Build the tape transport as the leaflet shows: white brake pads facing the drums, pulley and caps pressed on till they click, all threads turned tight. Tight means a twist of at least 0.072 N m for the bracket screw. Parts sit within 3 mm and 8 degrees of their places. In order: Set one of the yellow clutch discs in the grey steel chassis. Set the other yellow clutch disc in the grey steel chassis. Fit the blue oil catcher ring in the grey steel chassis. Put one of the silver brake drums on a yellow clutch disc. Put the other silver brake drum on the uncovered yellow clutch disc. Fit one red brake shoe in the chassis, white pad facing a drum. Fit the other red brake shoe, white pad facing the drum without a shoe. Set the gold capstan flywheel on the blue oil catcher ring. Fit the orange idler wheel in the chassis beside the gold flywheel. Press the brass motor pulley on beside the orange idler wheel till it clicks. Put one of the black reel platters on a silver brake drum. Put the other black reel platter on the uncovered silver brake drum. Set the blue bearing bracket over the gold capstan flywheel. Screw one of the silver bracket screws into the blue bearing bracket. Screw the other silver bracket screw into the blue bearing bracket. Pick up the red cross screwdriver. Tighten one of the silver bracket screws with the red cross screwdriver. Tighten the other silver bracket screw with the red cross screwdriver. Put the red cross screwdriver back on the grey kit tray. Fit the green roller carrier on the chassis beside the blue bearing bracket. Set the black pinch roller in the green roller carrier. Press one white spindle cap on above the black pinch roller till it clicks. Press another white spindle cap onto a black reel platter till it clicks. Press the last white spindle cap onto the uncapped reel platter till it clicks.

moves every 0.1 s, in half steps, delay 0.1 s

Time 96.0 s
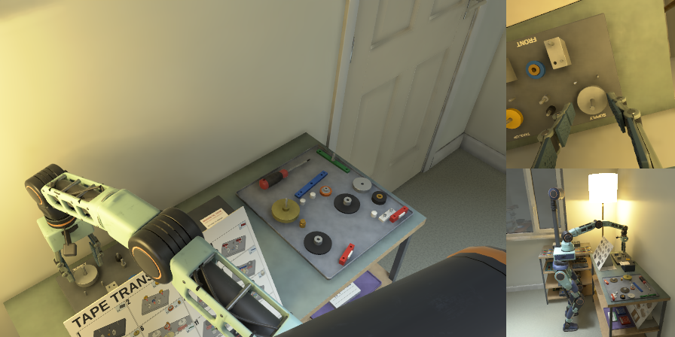C544 R400737417500600500421500439061e468644364

R590480544498518499500
R596496549498520499500
R599498548500522500500
R600498546500522500500
R599498548501522498500
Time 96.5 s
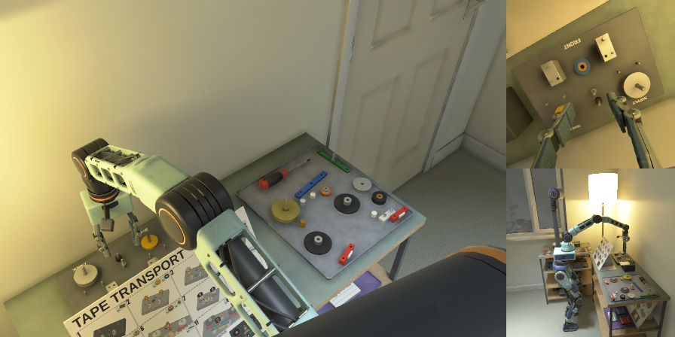C544 R425733429499600500411499455061e482631369

R598500550501522498500
R599500548500520500500
R602500547498520499500
R599500548498522499500
R599500548501522498500e546494524
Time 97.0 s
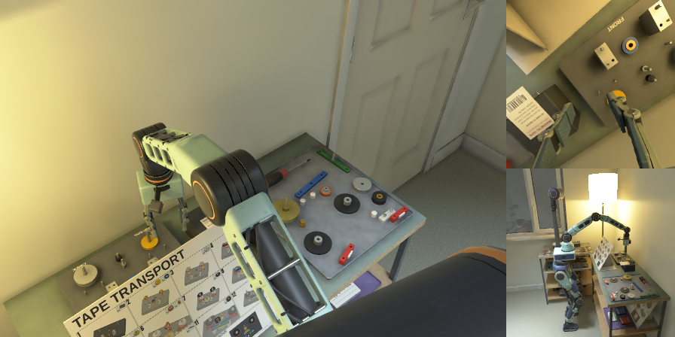C544 R452733442500600500404499474061e494626374

R599500548501520498500
R598500545500520500500
R601500544500522500500
R600500541500522500500
R602500540500522500500
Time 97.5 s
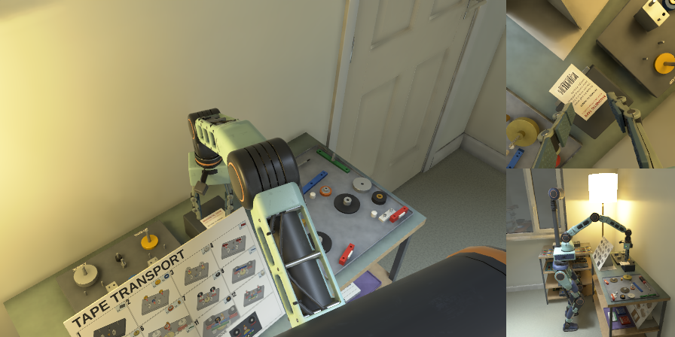C544 R479733455500600500400500494061e506626380

R602502536501520498500
R603502534501520498500
R604502532500522500500
R606506533500522500500
R602510532500520500500
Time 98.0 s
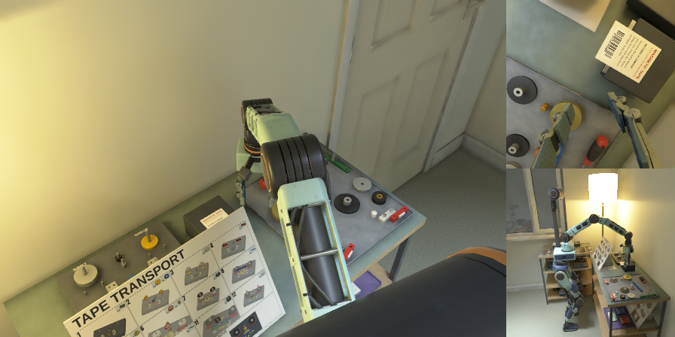C544 R507733465499600500401500514061e518629386

R604512532501522498500
R604514532501522498500
R603520530500520500500
R599530530500520500500
R599536530501522498500
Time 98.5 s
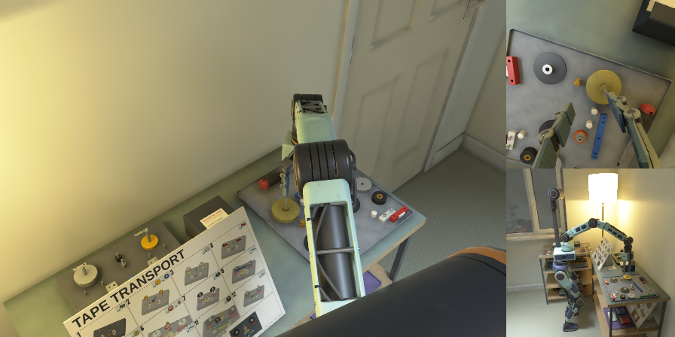C544 R535738474500600499406500534061e532639393

R585540526503520499500
R573540523502516501500
R550536516500510500500
R528528511501506498500
R511514505
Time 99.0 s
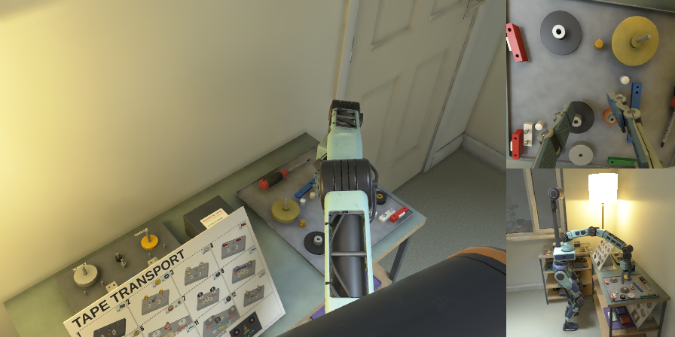C544 R555748480500600499412500547061e541654398

hold
hold
hold
hold
B499496500
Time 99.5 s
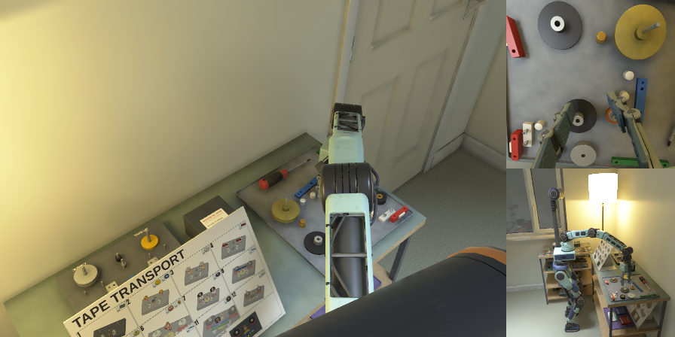C544 R556749481500600500412500548061e541654398

B499490500
B500483500
B500476500
B500471500
B500468500
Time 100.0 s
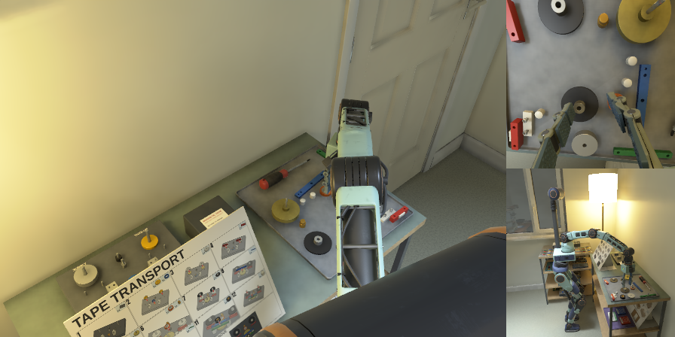C544 R563749487500600500412500548061e549654404

B500467500
B499468501
B499470501
B499473500
B500478500
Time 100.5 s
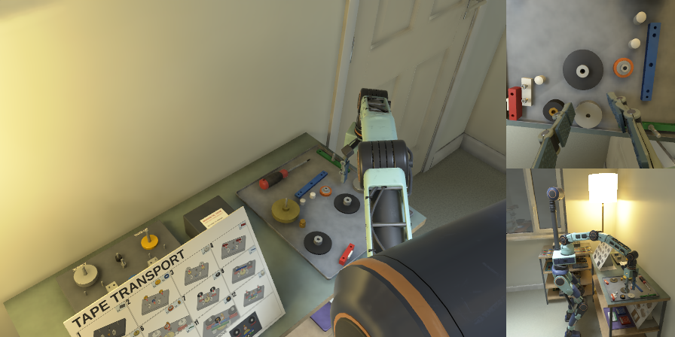C544 R576749498500600500412500548061e562654415

B500483500
B500490500
hold
hold
R500508500 B500500500
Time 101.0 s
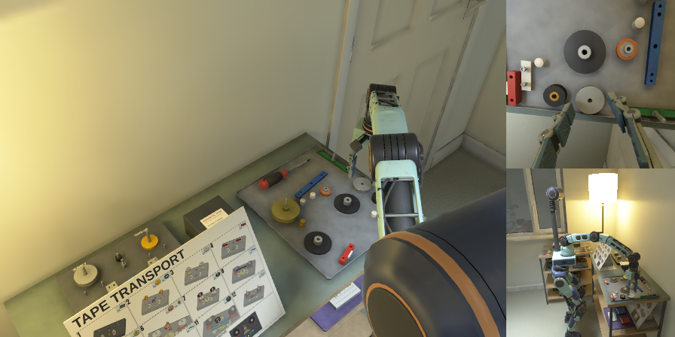C544 R580749501500600500412500548061e565654418

R503518499
R503526499
R500528500
R499522502
R500514500
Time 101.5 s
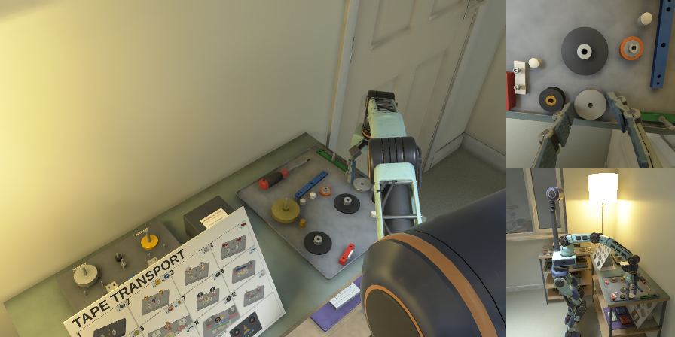C544 R580755501500600500412500548061e566657419

hold
hold
hold
R500500500500500500489
hold
hold
